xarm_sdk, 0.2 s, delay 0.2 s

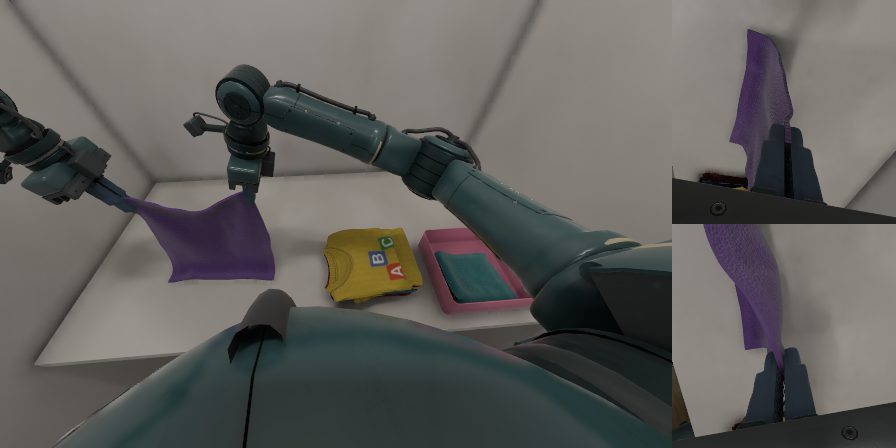R 486 73 1010, 11 25 -96, 98 -17 7, 4. L 523 316 1011, 3 -26 -97, 99 -15 8, 3. Base. Head -14 50. Camera 104 -19 1335, 62 -16 -77, -24 -97 0
right.set_servo_cartesian([486.1, 73.1, 1010.0, 175.9, -15.2, 81.1])
right.set_gripper_position(30)
left.set_servo_cartesian([523.0, 316.3, 1010.6, 175.5, 14.5, 80.1])
left.set_gripper_position(21)
base.move(0.0, 0.0, 0.0)
head.move(-14.1, 50.0)

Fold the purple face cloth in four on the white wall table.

right.set_servo_cartesian([528.8, 66.1, 975.1, 175.7, -15.2, 81.1])
right.set_gripper_position(49)
left.set_servo_cartesian([565.7, 309.5, 977.0, 175.2, 14.5, 80.2])
left.set_gripper_position(0)
base.move(0.0, -0.1, 0.0)
